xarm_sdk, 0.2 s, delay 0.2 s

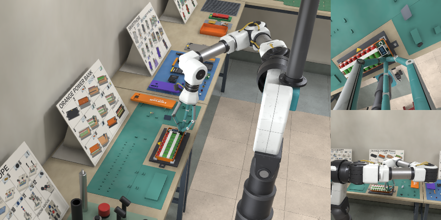R 376 -275 50, 11 6 -99, -85 -51 -12, 0, tips 0 -5 200, 5 3 200, -5 3 200. Base. Camera 65 1356 1227, 19 -81 -55, -96 -27 6
arm.set_servo_cartesian([375.7, -275.4, 49.5, -172.8, 0.0, -59.3])
arm.set_gripper_position(0)
arm.move_thumb(0.0, -4.6, 199.8)
arm.move_index(4.7, 3.4, 200.0)
arm.move_middle(-5.3, 3.4, 199.8)
base.move(0.0, 0.0, 0.0)

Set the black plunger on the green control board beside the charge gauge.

arm.set_servo_cartesian([363.3, -339.8, 56.3, -176.6, -1.5, -34.5])
arm.set_gripper_position(79)
arm.move_thumb(0.0, -16.9, 199.0)
arm.move_index(14.7, 9.1, 199.3)
arm.move_middle(-14.4, 8.9, 199.2)
base.move(0.0, 0.1, 0.0)
